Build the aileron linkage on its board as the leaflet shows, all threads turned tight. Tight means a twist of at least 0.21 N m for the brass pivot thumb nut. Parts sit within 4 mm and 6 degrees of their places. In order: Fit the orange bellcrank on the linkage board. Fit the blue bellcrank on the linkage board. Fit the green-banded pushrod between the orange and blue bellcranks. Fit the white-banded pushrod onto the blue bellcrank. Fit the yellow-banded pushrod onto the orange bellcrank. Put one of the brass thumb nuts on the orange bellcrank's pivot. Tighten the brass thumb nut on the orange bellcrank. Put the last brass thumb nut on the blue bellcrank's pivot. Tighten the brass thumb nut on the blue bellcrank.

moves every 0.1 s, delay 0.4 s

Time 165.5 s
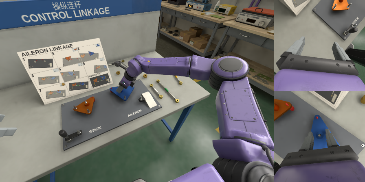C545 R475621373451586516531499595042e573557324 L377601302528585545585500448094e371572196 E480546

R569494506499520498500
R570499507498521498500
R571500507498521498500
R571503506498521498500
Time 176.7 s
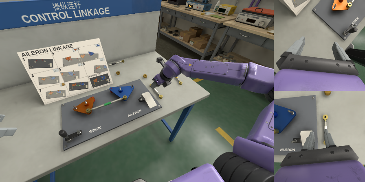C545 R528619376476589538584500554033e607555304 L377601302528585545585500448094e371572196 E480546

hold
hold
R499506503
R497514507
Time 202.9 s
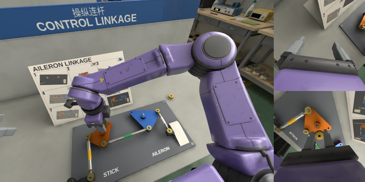C545 R464614306501600501492499600030e545537317 L377601302528585545585500448094e371572196 E480546

hold
R500500500
hold
R500501501
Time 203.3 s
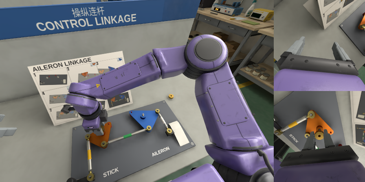C545 R462617305500600501490499599030e541539316 L377601302528585545585500448094e371572196 E480546

R499503501499501500500
R498505501
R499505501
R500505501
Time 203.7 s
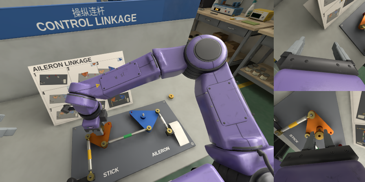C545 R462617305500600501490499599030e541539316 L377601302528585545585500448094e371572196 E480546

R501505500
R501506500
R500506500
hold
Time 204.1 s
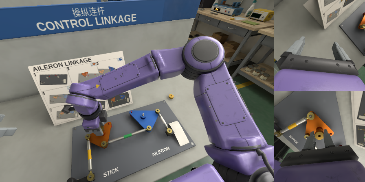C545 R461618305500600500491500600030e541540317 L377601302528585545585500448094e371572196 E480546

hold
hold
R500501500500523500500
R500501500500545500500
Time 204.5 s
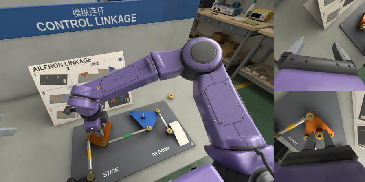C545 R461620305501600500491500600030e541541318 L377601302528585545585500448094e371572196 E480546

R500501500500563500500
R500501500500567500500
R500501500500569500500
R500501500501569500500
R500501500501569500500e498495496
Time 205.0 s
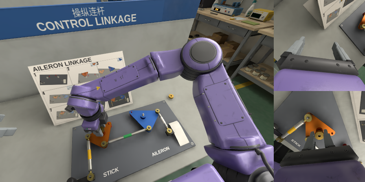C545 R461621305501600500512500599030e540541318 L377601302528585545585500448094e371572196 E480546

R500501499501569500500
R500501499500569500500
R499501499500569500500
R499501499500569500500
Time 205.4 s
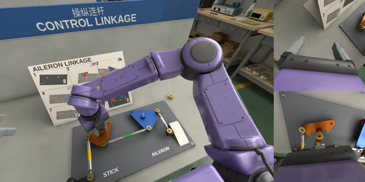C545 R461621305500600500580500560030e540540317 L377601302528585545585500448094e371572196 E480546

R499501499500569500500
R499501499500569500500e497495496
R499501499500569500500
R498501499500569500500
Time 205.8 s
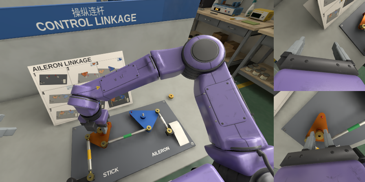C545 R461620305500600500598500482030e540539316 L377601302528585545585500448094e371572196 E480546

R498501500500565500500
R498501500500546500500
R498501500500524500500
hold
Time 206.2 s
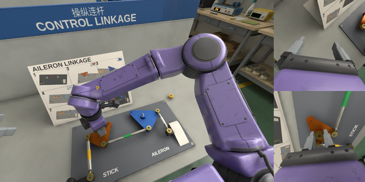C545 R461620305500600500553500415030e539537315 L377601302527585545585500448094e371572196 E480546

hold
hold
R499500500
hold
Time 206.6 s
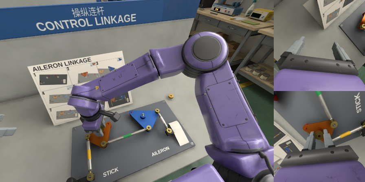C545 R461620305500600500496500400030e539536315 L377601302527585545585500448094e371572196 E480546

hold
hold
R500500500
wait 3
R500500500500500500510
R500500500500500500509
hold
hold
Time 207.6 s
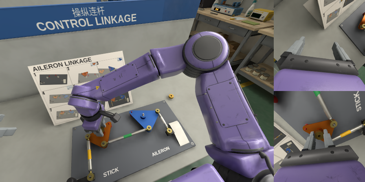C545 R462620305500600500495500400030e540536314 L377601302528585545585500448094e371572196 E480546

hold
R500500500500486500500
R499501500500464500500
R498501500500444500500
R499501500500435500500
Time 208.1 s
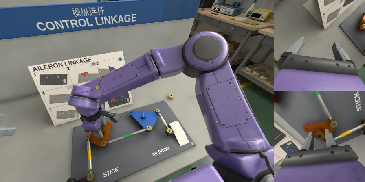C545 R462620305500600500495500400039e540536314 L377601302528585545585500448094e371572196 E480546

R500501500500432500500
R500500500500432500500
R500500500500432500500
R500500500500432500500
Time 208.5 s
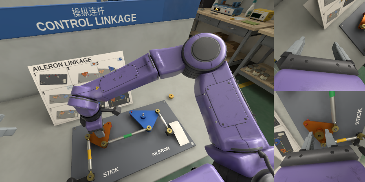C545 R461621305500600500538500407039e540537315 L377601302528585545585500448094e371572196 E480546

R500500500500431500500
R500500500500431500500
R500500500499431500500
R501500501500432500500e500500500
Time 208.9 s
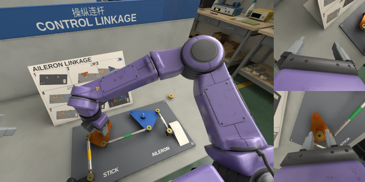C545 R461621305500600500593500464039e540539316 L377601302528585545585500448094e371572196 E480546

R500500500500432500500
R500500500500432500500
R500500500500431500500
R500499500499431500500
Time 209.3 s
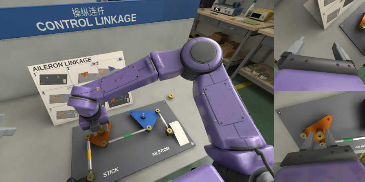C545 R461621305500600500590500544039e540540317 L377601302528585545585500448094e371572196 E480546

R501500500499431500500
R500500500499432500500
R500500500500432500500
R500500500500432500500
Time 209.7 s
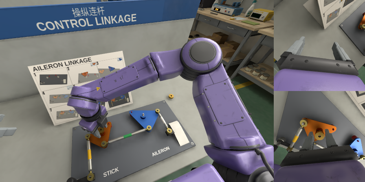C545 R461621305500600500528500596039e540541317 L377601302528585545585500448094e371572196 E480546

R500500500500432500500
R501500500500431500500
R500500500499431500500
R500500500499431500500e500499499
